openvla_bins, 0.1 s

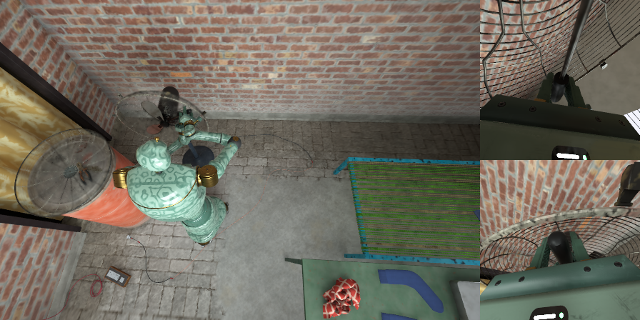R -360 -346 1447, -20 -86 47, 63 25 73, 38. L -401 -326 1474, 11 -85 -51, -50 40 -77, 26. Base. Camera 2359, -4 -40 -91

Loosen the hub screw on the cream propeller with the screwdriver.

128 128 130 117 127 134 89 128 128 128 128 128 128 38 128 128 128
